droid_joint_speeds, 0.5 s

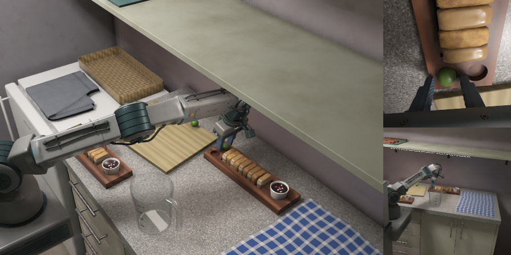R joints 33 69 47 44 -29 81 -97, 726 -155 39, -1 25 -97, -100 -4 0, 39. Torso joints 538. Base. Camera -56 -1026 979, 48 65 -60, 81 -59 0

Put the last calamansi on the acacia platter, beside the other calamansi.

[-0.04, -0.08, 0.01, -0.08, 0.04, 0.14, 0.00, 0.64, 0.000, 0.000, 0.000, 0.000]
